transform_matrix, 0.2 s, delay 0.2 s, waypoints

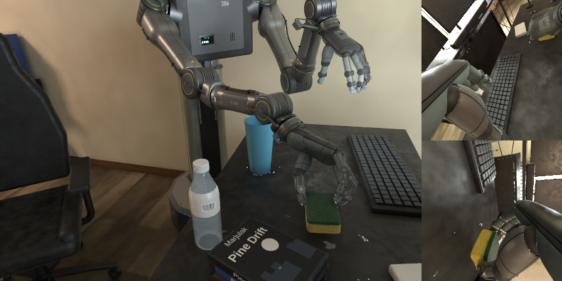R 959 -147 67, 57 -43 -70, 60 80 -1, 54, tips 18 18 149, 25 90 150, 5 89 149, -14 83 144, -33 86 130. L 695 138 232, 0 0 -100, -100 0 0, 114, tips 18 13 147, 25 -124 148, 5 -124 149, -15 -125 145, -33 -123 122. Camera 1368 -561 471, -85 34 -41, 40 91 -8
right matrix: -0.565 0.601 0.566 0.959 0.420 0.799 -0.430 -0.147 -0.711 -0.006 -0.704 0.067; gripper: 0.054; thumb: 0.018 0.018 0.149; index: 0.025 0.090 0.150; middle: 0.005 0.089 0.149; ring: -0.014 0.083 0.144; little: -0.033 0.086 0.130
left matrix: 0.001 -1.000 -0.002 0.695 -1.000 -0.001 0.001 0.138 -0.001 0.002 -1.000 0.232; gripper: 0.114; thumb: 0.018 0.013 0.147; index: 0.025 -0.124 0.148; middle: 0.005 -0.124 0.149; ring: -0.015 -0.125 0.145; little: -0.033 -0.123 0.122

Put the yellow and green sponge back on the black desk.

right matrix: -0.423 0.800 0.427 0.947 0.556 0.600 -0.575 -0.109 -0.716 -0.006 -0.698 0.075; gripper: 0.038; thumb: 0.018 0.023 0.148; index: 0.025 0.088 0.149; middle: 0.005 0.088 0.149; ring: -0.014 0.084 0.144
left matrix: 0.001 -1.000 -0.001 0.695 -1.000 -0.001 0.001 0.138 -0.001 0.001 -1.000 0.232
